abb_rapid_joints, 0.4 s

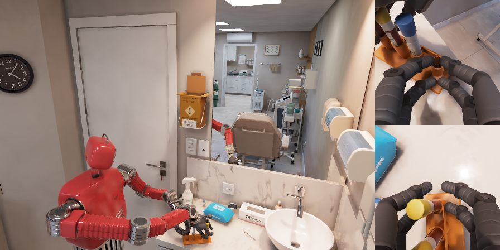R joints 85 -18 -101 55 -112 46 -29, 567 302 57, 39 45 -80, 44 -86 -27, 11, tips 18 -14 145, 18 13 144, -18 19 146, -18 -19 146. L joints -11 41 3 136 -132 63 -94, 435 253 49, 64 -40 -66, -54 -84 0, 6, tips 18 10 147, 18 -12 148, -18 -8 147, -18 8 147. Torso joints 443. Camera 914 -880 1099, -37 88 -29, 92 38 1
T_ROB_R: MoveAbsJ [84.8,-18.0,-101.1,54.9,-111.7,46.2,-28.9], vmax, fine, tool0;
T_ROB_R: g_MoveTo 11.3;
T_ROB_R: Set_thumb [18.4,-14.2,145.0];
T_ROB_R: Set_index [18.4,13.1,144.4];
T_ROB_R: Set_middle [-18.4,18.5,145.9];
T_ROB_R: Set_ring [-18.4,-18.7,146.2];
T_ROB_L: MoveAbsJ [-10.7,41.4,3.0,135.7,-132.3,63.3,-93.8], vmax, fine, tool0;
T_ROB_L: g_MoveTo 6.3;
T_ROB_L: Set_thumb [18.3,9.9,147.0];
T_ROB_L: Set_index [18.4,-12.3,147.7];
T_ROB_L: Set_middle [-18.4,-8.3,147.0];
T_ROB_L: Set_ring [-18.4,8.4,147.0];
Set_torso [442.9];

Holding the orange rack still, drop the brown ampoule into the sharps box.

T_ROB_R: MoveAbsJ [84.8,-18.0,-101.1,54.9,-111.7,46.1,-28.9], vmax, fine, tool0;
T_ROB_R: g_MoveTo 0.0;
T_ROB_R: Set_thumb [18.4,-9.9,143.1];
T_ROB_R: Set_index [18.4,7.4,141.9];
T_ROB_R: Set_middle [-18.4,6.5,141.5];
T_ROB_R: Set_ring [-18.4,-5.9,141.6];
T_ROB_L: MoveAbsJ [-10.7,41.4,2.9,135.7,-132.3,63.3,-93.8], vmax, fine, tool0;
T_ROB_L: g_MoveTo 0.0;
T_ROB_L: Set_thumb [18.3,-2.3,141.4];
T_ROB_L: Set_index [18.4,8.5,138.5];
T_ROB_L: Set_middle [-18.4,9.4,138.5];
T_ROB_L: Set_ring [-18.4,-9.1,138.5];
